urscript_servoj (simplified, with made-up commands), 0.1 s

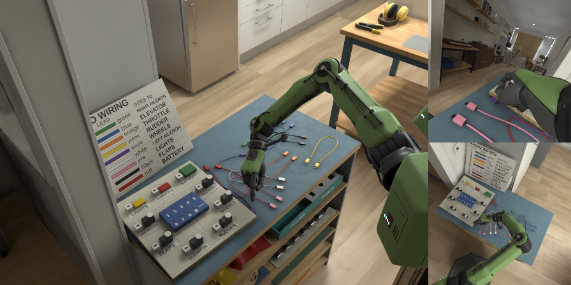R joints -43 104 94 50 77, 394 -340 927, -5 42 -91, 57 76 31, 0, tips 33 79 94, 29 110 121, 5 41 64, -10 38 59. Torso joints 677. Base. Camera 562 558 1941, -3 -75 -66, -100 7 -4
servoj([-0.7431, 1.8070, 1.6459, 0.8695, 1.3500])
rq_move(255)
set_thumb([0.033, 0.079, 0.094])
set_index([0.029, 0.110, 0.121])
set_middle([0.005, 0.041, 0.064])
set_ring([-0.010, 0.038, 0.059])
set_torso([0.677])
set_base([0.000, 0.000, 0.0000])

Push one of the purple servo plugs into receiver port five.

servoj([-0.7692, 1.8730, 1.6398, 0.8610, 1.2258])
set_thumb([0.033, 0.078, 0.095])
set_index([0.029, 0.110, 0.122])
set_base([0.000, 0.000, -0.0003])
